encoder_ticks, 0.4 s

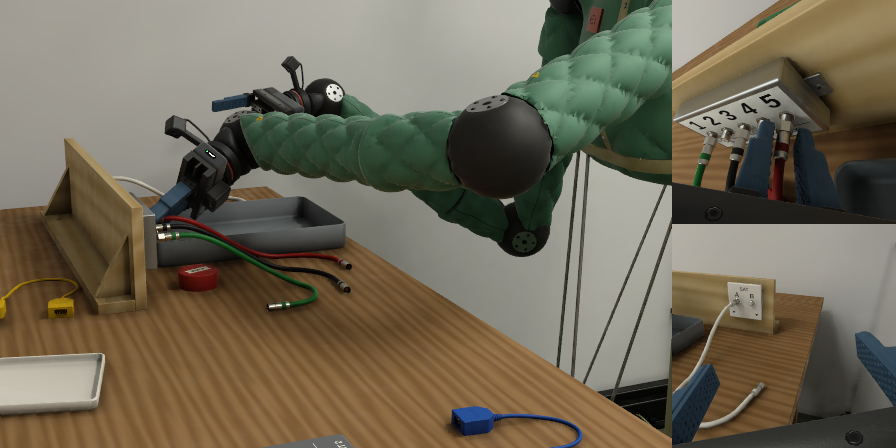R joints 1 16 14 125 57 -49 136, 726 -349 135, 91 41 -7, 41 -87 26, 110. L joints 70 32 -87 98 8 -101 -131, 907 171 79, 71 57 -41, 12 -68 -72, 17. Torso joints 641. Camera 978 1631 452, -21 -94 -25, -98 22 0
2060,2228,2212,3466,2692,1492,3594,110,2847,2409,1053,3162,2139,897,556,17,641

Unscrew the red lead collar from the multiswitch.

2060,2228,2212,3467,2692,1492,3594,110,2879,2379,986,3126,2106,835,465,17,641
